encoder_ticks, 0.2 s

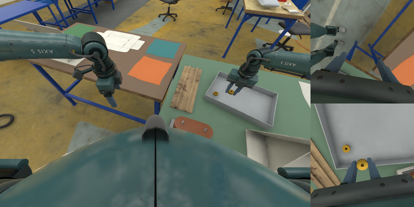R joints 89 54 -114 73 -84 66 -134, 517 -407 938, 1 -1 -100, -48 -88 1, 29. L joints 100 44 -109 113 -88 76 -20, 414 166 1034, 0 0 -100, 100 4 0, 86. Torso joints 503. Base. Head 0 55. Camera 102 0 1420, 57 0 -82, 0 -100 0
3057,2661,753,2875,1095,2798,526,29,3186,2544,809,3333,1047,2914,1822,86,503,0,0,2048,2049,2674

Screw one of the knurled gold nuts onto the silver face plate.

3091,2696,746,2984,1065,2818,514,0,3183,2543,807,3332,1043,2911,1822,86,505,0,0,2048,2049,2673
